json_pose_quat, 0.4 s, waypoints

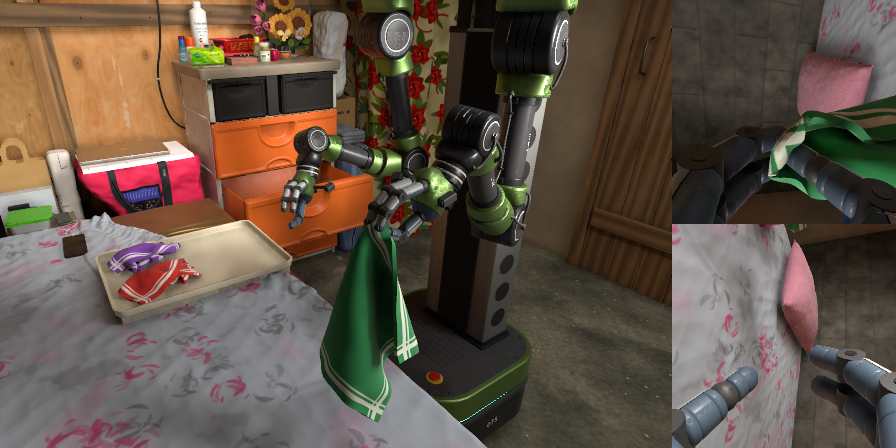R 449 -115 742, 71 64 -31, 24 20 95, 36, tips 0 -27 145, 12 26 147, -12 26 147. L 531 316 900, 98 6 -20, -20 -2 -98, 0, tips 0 8 143, 12 -5 146, -12 -4 147. Base. Camera 947 809 1192, -51 -75 -41, -82 57 0
{"right": {"position": [0.449, -0.115, 0.742], "rotation": [0.236, 0.331, 0.739, 0.537], "gripper": 0.036, "thumb": [0.000, -0.027, 0.145], "index": [0.012, 0.026, 0.147], "middle": [-0.012, 0.026, 0.147]}, "left": {"position": [0.531, 0.316, 0.900], "rotation": [0.459, -0.566, 0.531, -0.433], "gripper": 0.000, "thumb": [0.000, 0.008, 0.143], "index": [0.012, -0.005, 0.146], "middle": [-0.012, -0.004, 0.147]}, "base": [0.000, 0.000, 0.000]}

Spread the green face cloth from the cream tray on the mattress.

{"right": {"position": [0.448, -0.115, 0.742], "rotation": [0.238, 0.337, 0.735, 0.538], "thumb": [0.000, -0.027, 0.146], "middle": [-0.012, 0.025, 0.146]}, "left": {"position": [0.552, 0.255, 0.894], "rotation": [0.424, -0.518, 0.574, -0.473], "thumb": [0.000, -0.016, 0.129], "index": [0.012, 0.017, 0.134], "middle": [-0.012, 0.017, 0.134]}}
